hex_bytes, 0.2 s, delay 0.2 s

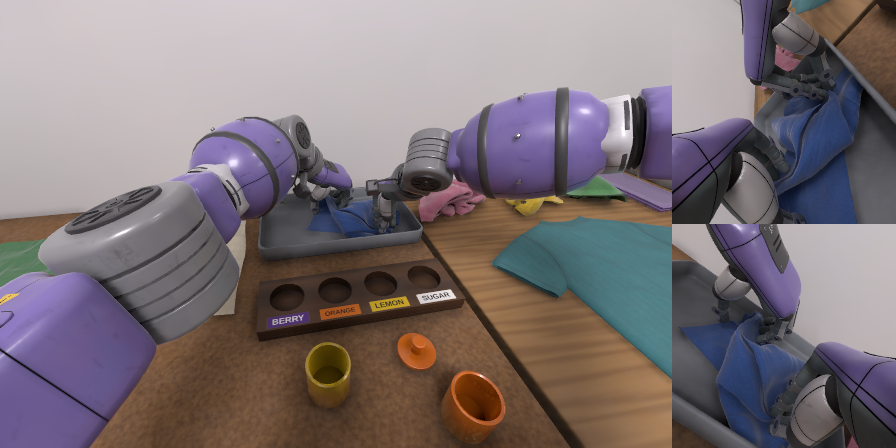R 96 339 474, -1 100 5, -19 -6 98, 0, tips 16 35 124, 22 48 125, 7 46 123, -12 47 121. L -17 331 535, -17 93 34, -89 0 -45, 45, tips 15 -17 125, 21 -77 126, 4 -76 125, -13 -77 122. Base. Head -12 35. Camera 366, 0 58 81, 100 0 0

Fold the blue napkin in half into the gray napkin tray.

800800800800800800FFF800800800800800800800800800800800800800800800800800800A5D8007D480080082680080082A7F680081A800800800800800800
